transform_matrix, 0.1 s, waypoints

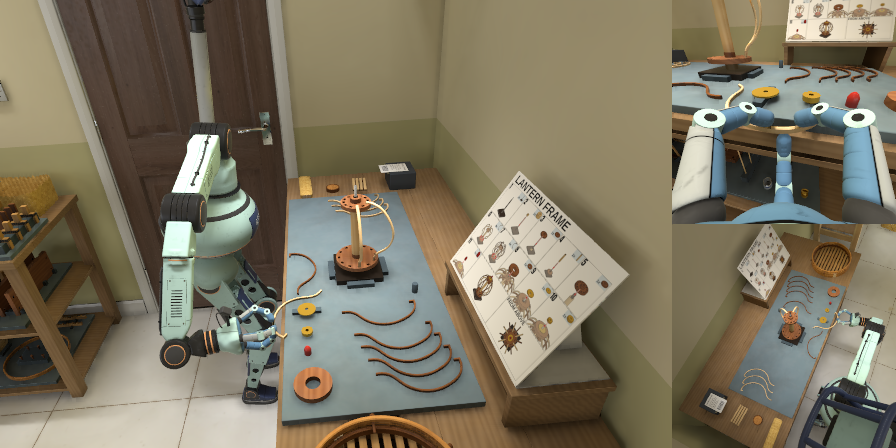R 181 -529 28, 97 22 1, 20 -84 -50, 25, tips 0 -21 133, 18 11 133, -18 10 133. Base. Camera 315 -1395 851, 4 85 -52, 100 -7 -5
matrix: 0.103 0.197 0.975 0.181 -0.490 -0.843 0.222 -0.529 0.865 -0.501 0.010 0.028; gripper: 0.025; thumb: 0.000 -0.021 0.133; index: 0.018 0.011 0.133; middle: -0.018 0.010 0.133
base: 0.000 0.000 0.000

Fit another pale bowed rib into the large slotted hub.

matrix: 0.118 0.193 0.974 0.180 -0.492 -0.840 0.226 -0.529 0.862 -0.506 -0.004 0.028; gripper: 0.009; thumb: 0.000 -0.013 0.133; index: 0.009 0.005 0.133; middle: -0.009 0.005 0.133
base: 0.000 0.000 0.001
